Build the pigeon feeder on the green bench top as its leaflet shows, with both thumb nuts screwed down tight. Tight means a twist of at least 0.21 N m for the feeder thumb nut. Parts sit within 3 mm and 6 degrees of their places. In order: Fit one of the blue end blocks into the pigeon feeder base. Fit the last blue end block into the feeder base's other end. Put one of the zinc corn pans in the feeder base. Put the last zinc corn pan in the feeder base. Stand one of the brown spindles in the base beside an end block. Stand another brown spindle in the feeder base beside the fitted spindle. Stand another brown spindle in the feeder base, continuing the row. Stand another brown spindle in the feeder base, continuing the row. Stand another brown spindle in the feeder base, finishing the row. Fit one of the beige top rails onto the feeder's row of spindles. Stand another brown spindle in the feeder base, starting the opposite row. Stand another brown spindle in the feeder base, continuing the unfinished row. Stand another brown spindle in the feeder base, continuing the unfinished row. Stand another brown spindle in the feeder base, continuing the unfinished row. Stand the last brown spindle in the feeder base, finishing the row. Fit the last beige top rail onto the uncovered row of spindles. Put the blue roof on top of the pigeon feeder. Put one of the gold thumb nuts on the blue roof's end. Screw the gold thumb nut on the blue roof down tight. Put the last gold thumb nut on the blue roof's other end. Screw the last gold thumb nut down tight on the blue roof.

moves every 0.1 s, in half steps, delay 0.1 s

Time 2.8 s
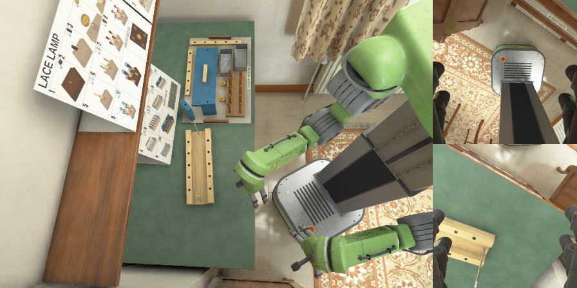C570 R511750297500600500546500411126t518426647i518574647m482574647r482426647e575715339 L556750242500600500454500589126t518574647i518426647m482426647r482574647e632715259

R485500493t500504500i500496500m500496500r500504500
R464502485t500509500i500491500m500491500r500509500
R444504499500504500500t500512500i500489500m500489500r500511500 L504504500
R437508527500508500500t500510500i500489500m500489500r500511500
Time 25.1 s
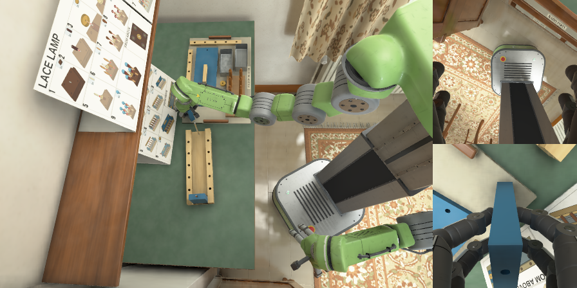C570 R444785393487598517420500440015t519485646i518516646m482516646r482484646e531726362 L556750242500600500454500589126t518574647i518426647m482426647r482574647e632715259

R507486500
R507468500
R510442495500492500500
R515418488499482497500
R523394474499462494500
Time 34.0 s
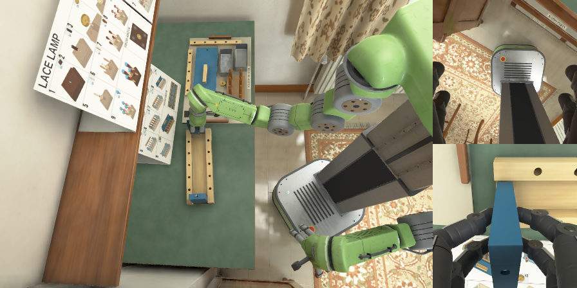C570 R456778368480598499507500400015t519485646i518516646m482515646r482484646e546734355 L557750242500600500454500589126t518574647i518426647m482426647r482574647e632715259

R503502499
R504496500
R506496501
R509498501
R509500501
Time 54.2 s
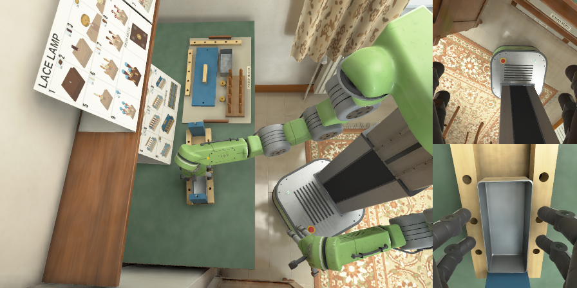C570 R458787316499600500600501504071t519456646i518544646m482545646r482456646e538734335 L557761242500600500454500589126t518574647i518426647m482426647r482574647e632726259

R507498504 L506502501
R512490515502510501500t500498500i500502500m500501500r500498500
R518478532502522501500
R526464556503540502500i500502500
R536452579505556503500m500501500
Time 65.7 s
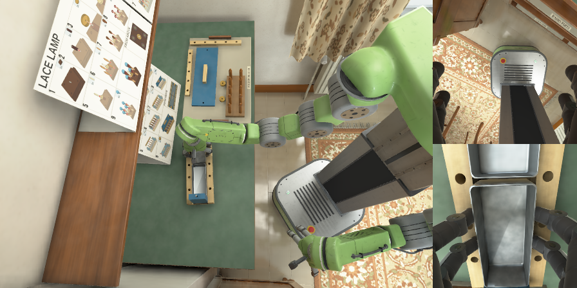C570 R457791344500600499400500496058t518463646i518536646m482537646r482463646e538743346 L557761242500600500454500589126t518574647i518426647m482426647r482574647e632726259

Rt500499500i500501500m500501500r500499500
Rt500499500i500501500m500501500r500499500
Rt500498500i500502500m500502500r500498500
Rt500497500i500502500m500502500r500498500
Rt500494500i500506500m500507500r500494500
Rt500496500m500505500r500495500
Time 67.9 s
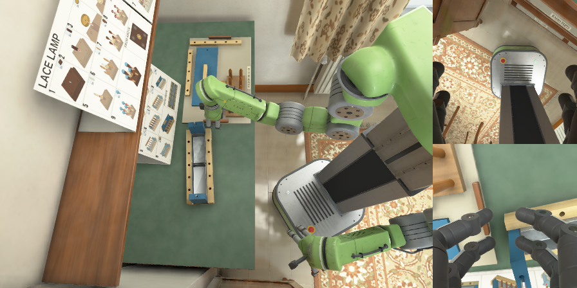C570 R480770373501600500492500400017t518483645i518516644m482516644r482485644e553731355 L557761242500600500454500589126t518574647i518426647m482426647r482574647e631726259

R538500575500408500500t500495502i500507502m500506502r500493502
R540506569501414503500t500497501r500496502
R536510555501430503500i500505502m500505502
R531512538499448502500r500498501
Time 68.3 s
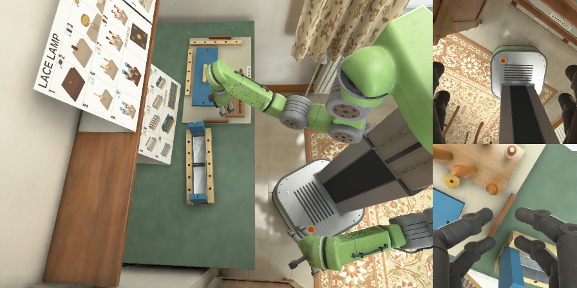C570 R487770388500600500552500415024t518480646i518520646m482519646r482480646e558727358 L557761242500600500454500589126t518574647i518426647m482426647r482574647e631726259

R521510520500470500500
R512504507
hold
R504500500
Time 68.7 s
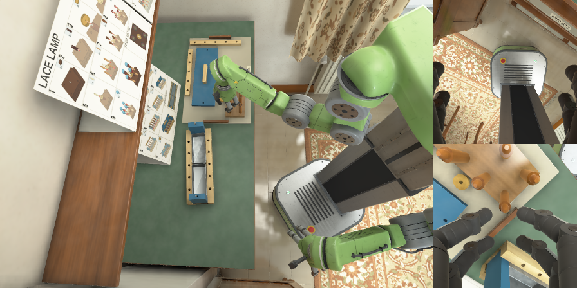C570 R490771391500600500567499426026t518479647i518521647m482521647r482479647e560727359 L557761242500600500454500589126t518574647i518426647m482426647r482574647e631726259

R504502500500500500500
R506510499
R502528497502500501500
R500544496
R502556497
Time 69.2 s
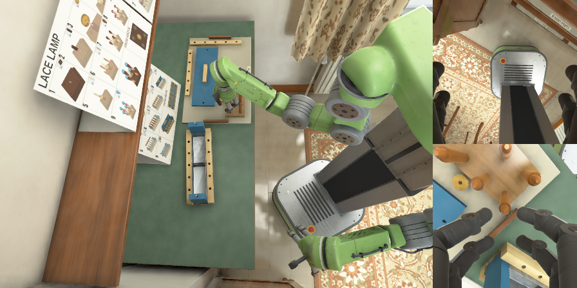C570 R490774391500600500567500426026t518479647i518521647m482521647r482479647e560728359 L557761242500600500454500589126t518574647i518426647m482426647r482574647e631726259

R506554499
R504542500
R504524500
R504510500
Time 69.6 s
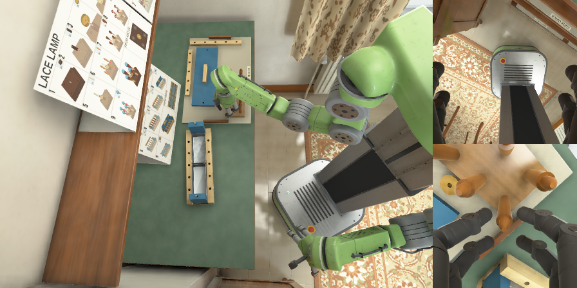C570 R489785391500600500567500426026t518479647i518521647m482521647r482479647e561734358 L557761242500600500454500589126t518574647i518426647m482426647r482574647e631726259

hold
hold
Rt500505500i500495500m500495500r500505500
hold
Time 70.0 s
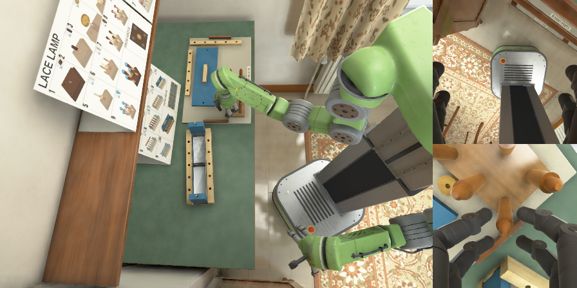C570 R489785391500600500567500426026t518479647i518521647m482521647r482479647e561735358 L557761242500600500454500589126t518574647i518426647m482426647r482574647e631726259

Rt500505500i500495500m500495500r500505500
Rt500505500i500495500m500495500r500505500
Rt500505500i500495500m500495500r500505500
Rt500501500i500499500m500495500r500505500
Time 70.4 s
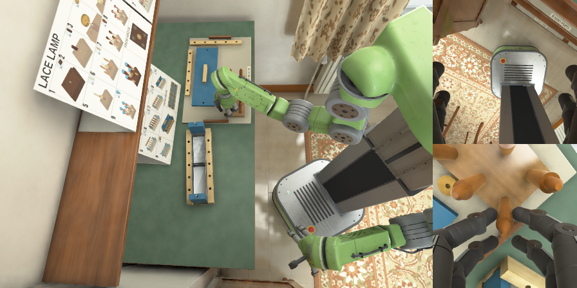C570 R489785391500600500567500426013t518486647i518515647m482514647r482486647e561735358 L557761242500600500454500589126t518574647i518426647m482426647r482574647e631726259

Rt500499500m500495500r500506500
Rm500495500r500506500
Rm500494500r500506500
Rt500502499i500498499m500499499r500501499
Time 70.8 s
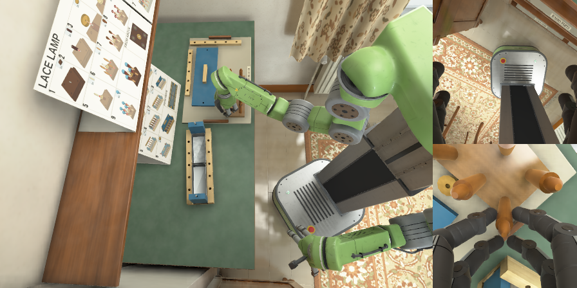C570 R489785391500600500567500426015t518485647i518515647m482509647r482492647e561735358 L557761242500600500454500589126t518574647i518426647m482426647r482574647e631726259

Rt500503499i500497499m500499499r500501499
Rt500503499i500496499m500499499
hold
hold
R504492500
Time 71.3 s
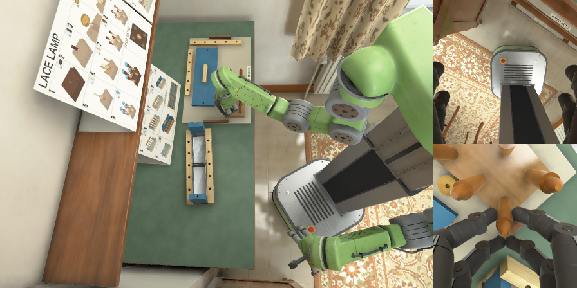C570 R489785391500600500567500426013t518486647i518515647m482507646r482493646e561735358 L557761242500600500454500589126t518574647i518426647m482426647r482574647e631726259

R504482500
R504476500
R504474498
R501464491
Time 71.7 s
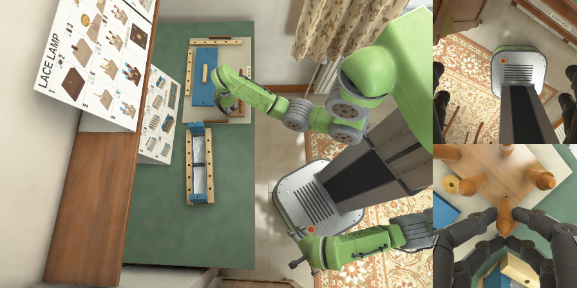C570 R489782391500600500567500426013t518486647i518515647m482507646r482493646e561733358 L557761242500600500454500589126t518574647i518426647m482426647r482574647e631726259

R494450482500504500500
R476444455499514502500
R457446424499524502500
R444458400499532502500
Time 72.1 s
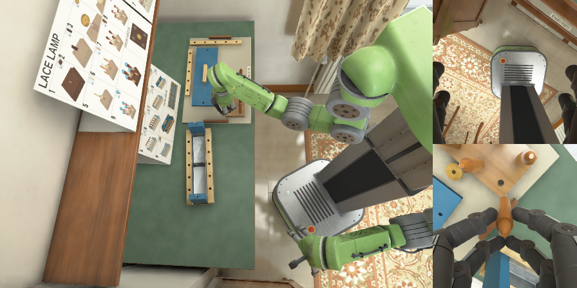C570 R484770382499600501560501420013t518486647i518515647m482507646r482493646e558728357 L557761242500600500454500589126t518574647i518426647m482426647r482574647e631726259

R438472387499534502500
R434484382498536503500
R432488381498538503500
R434494382496538502500
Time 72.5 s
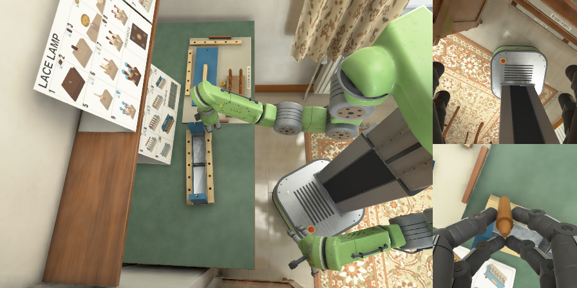C570 R471766362498600501541502409013t518486647i518515647m482507646r482493646e551727353 L557761242500600500454500589126t518574647i518426647m482426647r482574647e631726259

R434498382495538504500
R437500381497538505500
R440502381498538503500
R441508379498538503500
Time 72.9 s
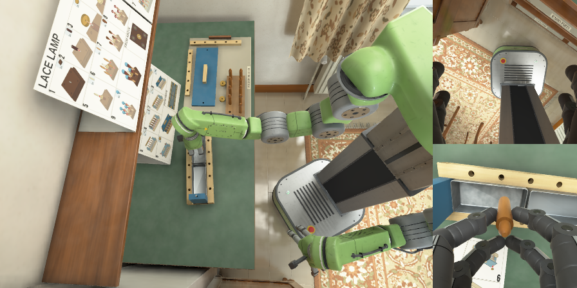C570 R457766337497600500515501401013t518486647i518515647m482507646r482493646e538727345 L557761242500600500454500589126t518574647i518426647m482426647r482574647e632726259

R445516379499538502500
R459526383498536499500
R474534393498534499500
R492536422498526499500
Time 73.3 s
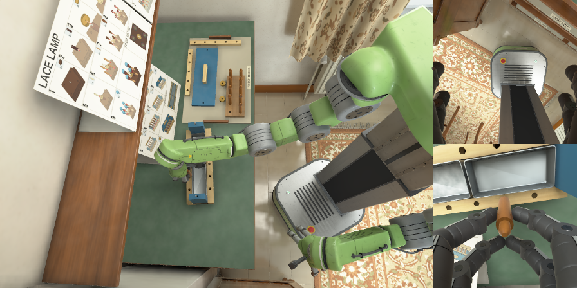C570 R445771313499600501489501401013t518486647i518515647m482507646r482493646e525724333 L556761242500600500454500589126t518574647i518426647m482426647r482574647e632726259

R504528451498516499500
R510516480
R511504497499502502500
hold
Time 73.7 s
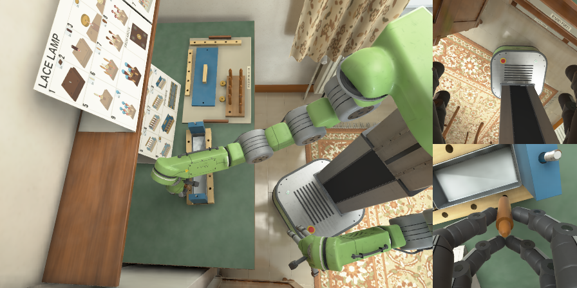C570 R444776302500600501478501402013t518486647i518515647m482507646r482493646e521723327 L557761242500600500454500589126t518574647i518426647m482426647r482574647e632726259

hold
R507508507
R506514506497500501500
R509518505
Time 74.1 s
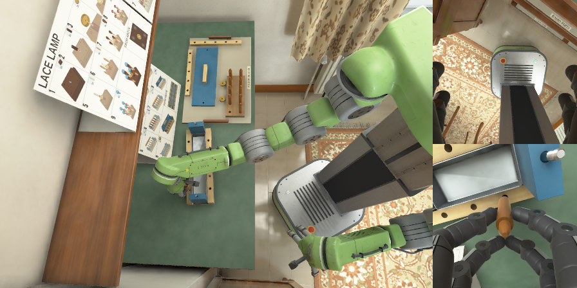C570 R443777303500600500478500402013t518486647i518515647m482507646r482493646e521723327 L557761242500600500454500589126t518574647i518426647m482426647r482574647e632726259

R509518505
R510520506
R511518505
R511512505
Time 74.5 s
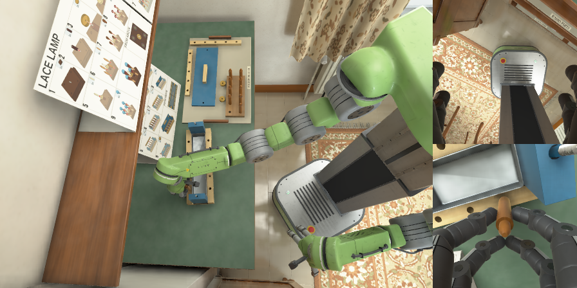C570 R443781303500600499478499402013t518486647i518515647m482507646r482493646e522724327 L557761242500600500454500589126t518574647i518426647m482426647r482574647e632726259

R510504504
hold
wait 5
R509500505
hold
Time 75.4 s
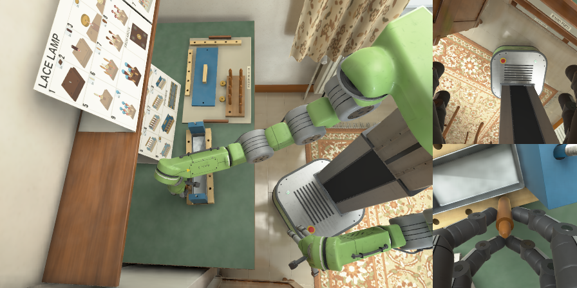C570 R443783303500600499478499402013t518486647i518515647m482507646r482493646e522725327 L557761242500600500454500589126t518574647i518426647m482426647r482574647e632726259

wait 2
R511498505t500501500i500498500
Rt500499500i500499500m500499500r500501500
Ri500501500m500501500r500499500
Rt500498500i500502500m500502500r500498500
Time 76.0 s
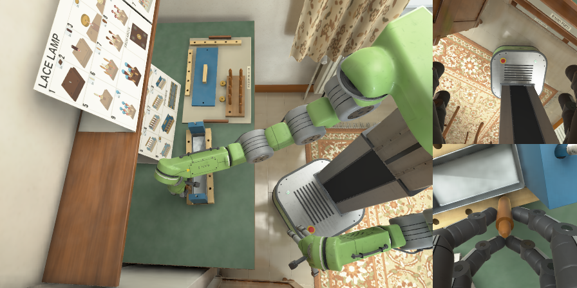C570 R443783303500600499478499402014t518485647i518515647m482507646r482493646e522725328 L557761242500600500454500589126t518574647i518426647m482426647r482574647e632726259

Rt500498500i500503500m500503500r500497500
Rt500497500i500503500m500504500r500496500
Rt500495500i500505500m500511500r500489500
Rt500497499i500503499
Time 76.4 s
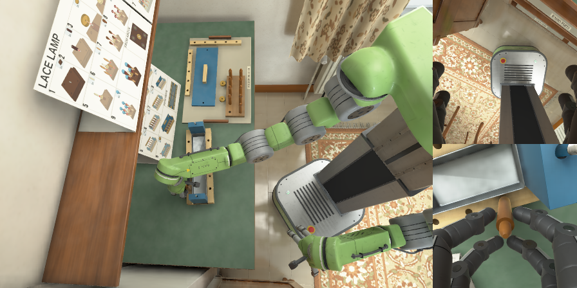C570 R443783303500600499478499402019t518483647i518517647m482510646r482490646e522725328 L557761242500600500454500589126t518574647i518426647m482426647r482574647e632726259

hold
hold
R510486504
R510468504
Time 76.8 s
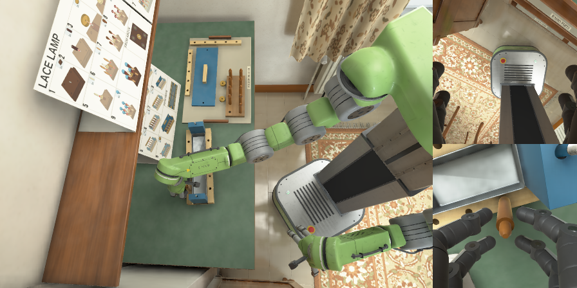C570 R443783303500600499478499402024t518480646i518520646m482519646r482481646e522725328 L557761242500600500454500589126t518574647i518426647m482426647r482574647e632726259

R510448506
R512436507502498501500
R519432519501496503500i500501500m500501500r500499500
R530432539501490506500
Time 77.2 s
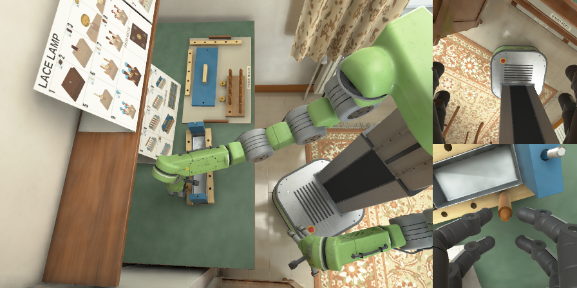C570 R443772303499600499479499402025t518480646i518520646m482520646r482480646e522723328 L557761242500600500454500589126t518574647i518426647m482426647r482574647e632726259

R545442572502480504500
R555458602502472501500
R562478620503468499500
R563494630504464498500
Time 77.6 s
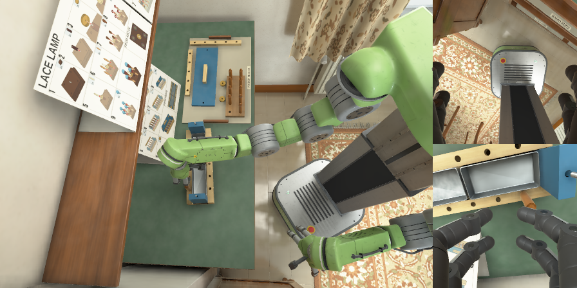C570 R450762315495600499490498400025t518480646i518521646m482521646r482479646e529725334 L557761242500600500454500589126t518574647i518426647m482426647r482574647e632726259

R562504632505464496500
R562510632503464495500
R560514631503464495500
R561516629503464495500
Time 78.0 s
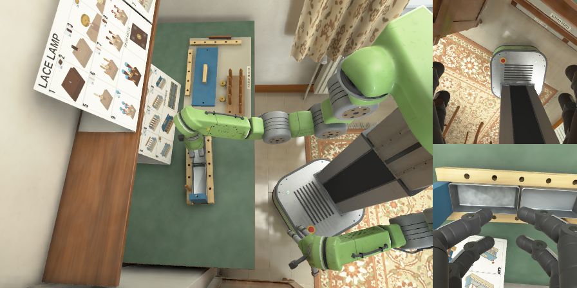C570 R461761341496600499515500401025t518480646i518521646m482521646r482479646e540726345 L557761242500600500454500589126t518574647i518426647m482426647r482574647e632726259

R560518631502464497500
R562518632502464497500
R560520631504464498500
R561522629504466498500
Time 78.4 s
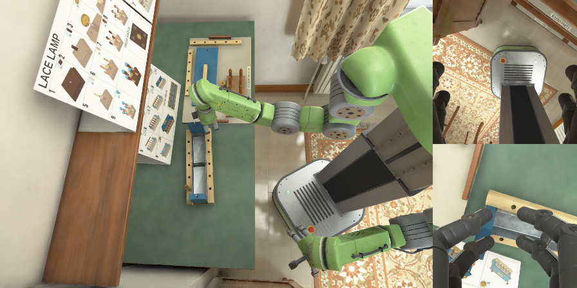C570 R474765370498600499543500410025t518480646i518521646m482521646r482479646e551727356 L557761242500600500454500589126t518574647i518426647m482426647r482574647e631726259

R562524625502468497500
R561526618502468497500
R555526597501474498500
R543524571501482498500
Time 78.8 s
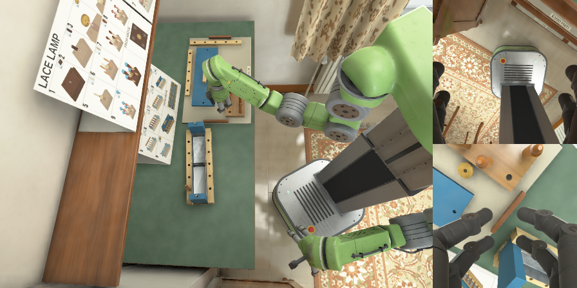C570 R484769392499600499560500420025t518480646i518521646m482521646r482479646e555727361 L557761242500600500454500589126t518574647i518426647m482426647r482574647e631726259

R529516541501488498500
R514506516
hold
R504500500
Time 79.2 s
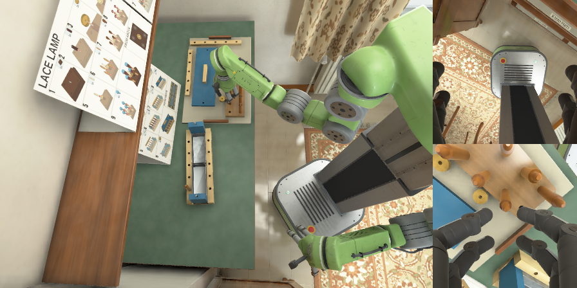C570 R490772402500600499568499426025t518480646i518521646m482521646r482479646e557728364 L557761242500600500454500589126t518574647i518426647m482426647r482574647e631726259

Re485486498
hold
R506500499
hold
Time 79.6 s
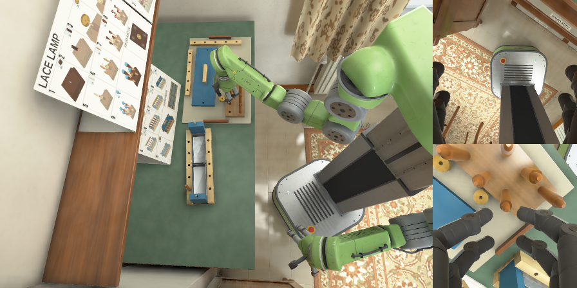C570 R490772402500600499567500426025t518480646i518521646m482521646r482479646e557727364 L557761242500600500454500589126t518574647i518426647m482426647r482574647e631726259

R504510498e483500497
R505526496502500501500e487508494
R508544495
R507552497
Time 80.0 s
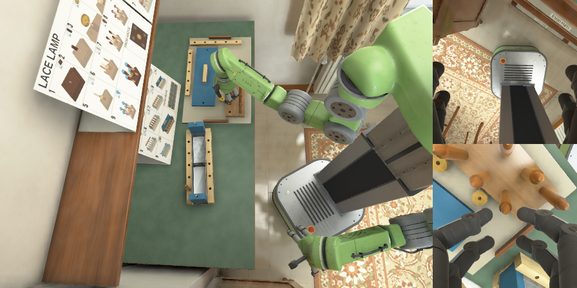C570 R490775402500600500568500426025t518480646i518521646m482521646r482479646e557727364 L557761242500600500454500589126t518574647i518426647m482426647r482574647e631726259

R506550499
R503540499
R504524500
R504508500
